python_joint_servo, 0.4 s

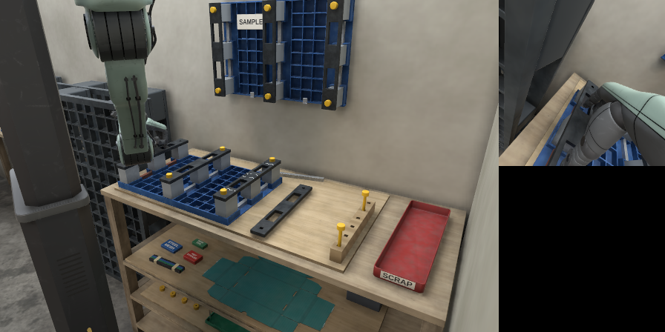R joints -77 29 77 -29 -84 52, 318 619 916, 0 0 -100, 93 37 0, 80, tips 20 -13 147, 20 121 150, 8 53 90, -14 48 79. Torso joints 705. Base. Camera -136 -790 1447, 51 76 -40, 83 -56 -3
arm.servo_j([-1.338, 0.513, 1.349, -0.515, -1.467, 0.904])
arm.gripper.move(0.080)
arm.move_thumb(0.020, -0.013, 0.147)
arm.move_index(0.020, 0.121, 0.150)
arm.move_middle(0.008, 0.053, 0.090)
arm.move_ring(-0.014, 0.048, 0.079)
torso.move(0.705)
base.move(0.000, 0.000, 0.000)

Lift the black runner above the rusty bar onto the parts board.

arm.servo_j([-1.338, 0.510, 1.345, -0.516, -1.458, 0.910])
arm.gripper.move(0.070)
arm.move_thumb(0.019, -0.004, 0.148)
arm.move_index(0.019, 0.117, 0.150)
